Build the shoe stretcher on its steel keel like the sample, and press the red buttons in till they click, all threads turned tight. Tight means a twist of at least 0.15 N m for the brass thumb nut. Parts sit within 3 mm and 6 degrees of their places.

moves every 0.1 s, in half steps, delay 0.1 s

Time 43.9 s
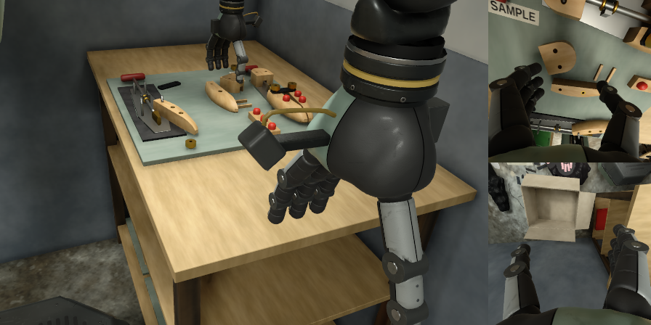C532 R525563314500600501459500591126t500425645i523574647m500574647r477574647e454466290 L498596520500600499560499420087t500554645i523449647m500449647r477449647e430492530

L511518519502478499500
L502512506502490499500
hold
hold
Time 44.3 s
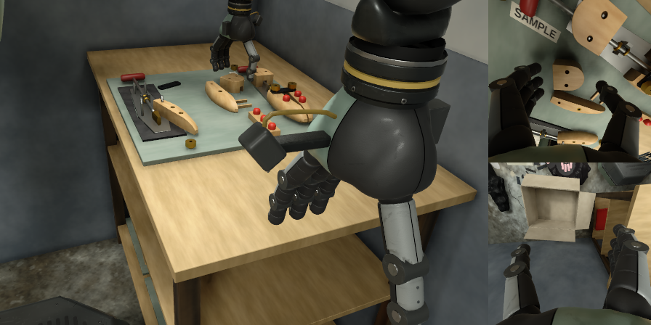C532 R525563314500600501459499591126t500425645i523574647m500574647r477574647e454466290 L501599526500600500576500434086t500553645i523449647m500449647r477449647e432496529

hold
L495510497t500498500i500501500m500501500r500501500
L493518495t500495500i500505500m500504500r500504500
L493522495
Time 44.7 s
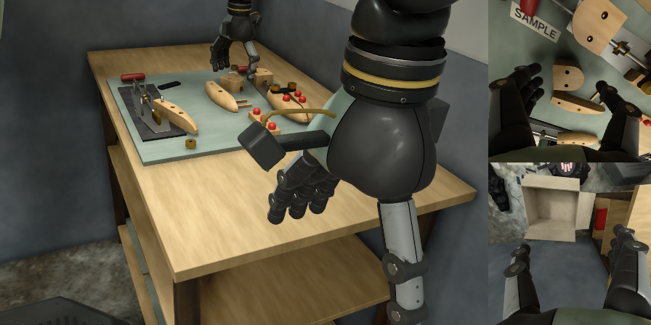C532 R524563314500600501459499591126t500425645i523574647m500574647r477574647e455466290 L501599526500600500575500434086t500553645i523449647m500449647r477449647e432496529

L496520495i500505500m500505500r500504500
L496518495t500498500i500505500m500505500r500504500
L496512495t500498500i500505500m500505500r500504500
Lt500497500i500505500m500505500r500504500
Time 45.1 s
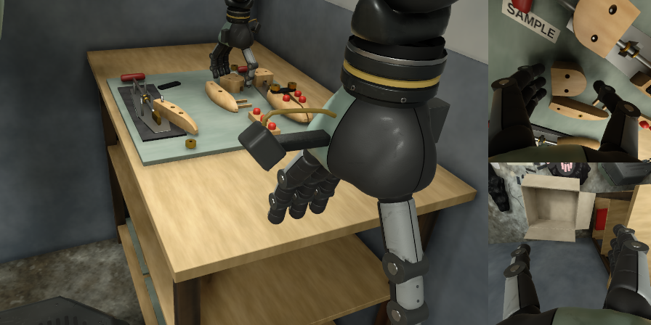C532 R525563314500600501459499591126t500425645i523574647m500574647r477574647e455466290 L501604526500600500575500434076t500548645i523455647m500454647r477454647e433499529

Lt500497500i500505500m500505500r500505500
Lt500496500i500505500m500505500r500505500
Li500505500m500505500r500505500
Lt500495500i500505500m500505500r500505500
